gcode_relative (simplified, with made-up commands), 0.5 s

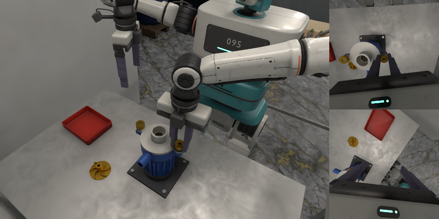R 340 -279 279, 0 0 -100, -91 -42 0, 128. L 451 11 203, -1 0 -100, -15 99 0, 27. Base. Camera 785 188 708, -59 -41 -69, -59 81 2

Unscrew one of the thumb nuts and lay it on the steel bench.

T2 G91 G1 X-0.9 Y0.4 Z4.0 A-0.1 B-0.1 C60.3 S0.2
